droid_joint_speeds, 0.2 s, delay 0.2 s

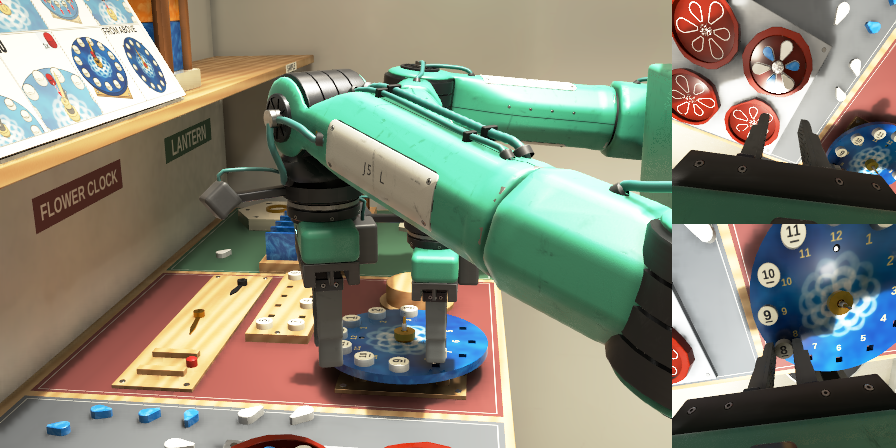R joints 97 -6 -92 95 -83 87 -80, 418 181 63, 0 0 -100, 0 -100 0, 21. L joints 100 66 -86 113 99 -101 -116, 508 351 137, 0 0 -100, 28 -96 0, 36. Torso joints 483. Base. Camera 381 1021 435, 17 -95 -26, -99 -16 -3

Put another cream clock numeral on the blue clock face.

[-0.03, 0.00, -0.03, 0.00, -0.03, -0.03, 0.00, 1.00, 0.00, 0.00, 0.00, 0.00, 0.00, 0.00, 0.00, 0.67, 0.000, 0.000, 0.000, 0.00]
